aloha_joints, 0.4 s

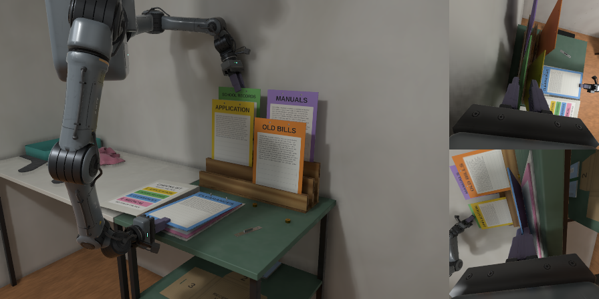R joints -15 15 -72 52 48 48 -59, 172 -21 29, 73 68 -6, -5 -4 -100, 2. L joints 112 67 -116 101 -59 16 -100, 531 347 434, 25 -35 -90, -74 -67 5, 24. Torso joints 691. Base. Camera 143 -1180 595, 20 94 -26, 98 -21 -1
[1.960, 1.177, -2.016, 1.760, -1.035, 0.280, -1.754, 0.25, -0.253, 0.268, -1.260, 0.901, 0.833, 0.831, -1.035, 0.02, 0.691, 0.000, 0.000, 0.000]

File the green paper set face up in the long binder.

[1.960, 1.177, -2.016, 1.760, -1.035, 0.280, -1.754, 0.00, -0.254, 0.265, -1.256, 0.895, 0.835, 0.842, -1.033, 0.00, 0.691, 0.000, 0.000, 0.000]
